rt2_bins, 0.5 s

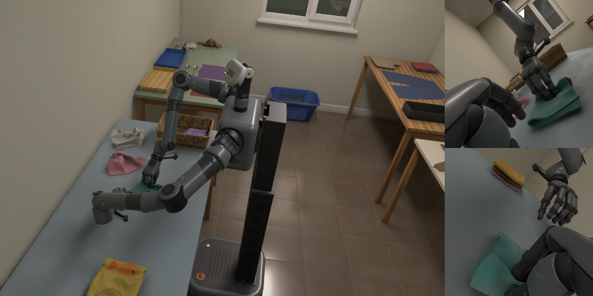R 456 44 830, 5 20 -98, 24 95 20, 6, tips 18 28 124, 24 50 125, 6 51 126, -13 48 121. L 524 239 878, 2 -54 -84, -3 84 -54, 40, tips 17 -19 124, 26 -75 124, 6 -75 125, -15 -75 121. Base. Camera -18 1423 2098, 7 -82 -57, -98 -15 9

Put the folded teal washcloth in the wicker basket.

0 131 137 165 142 124 128 253 128 129 128 128 128 128 128 127 127 128 128 128 128 128 128 128 128 128 149 128 128 128 128 128 128 128 128 128 128 128 128 128 128 128
